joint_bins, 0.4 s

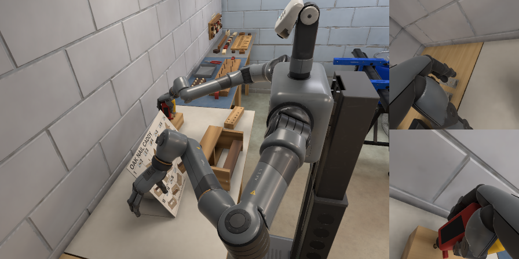R joints 38 58 -48 90 30 -57 63, 696 -327 163, 12 -2 -99, 96 -27 12, 32, tips -5 19 120, 25 62 123, 6 73 125, -15 69 122. L joints 20 79 -34 136 38 -98 106, 482 320 230, 0 0 -100, -65 -76 0, 96, tips 16 10 123, 29 -102 125, 6 -104 124, -18 -104 121. Torso joints 774. Base. Camera 122 817 892, 28 -78 -57, -96 -28 -8

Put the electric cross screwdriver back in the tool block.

128 128 128 129 128 128 128 100 124 114 130 128 137 130 128 136 129 128 133 128 127 129 129 129 128 128 128 255 128 128 128 128 128 128 128 128 128 128 128 128 128 128 128 128
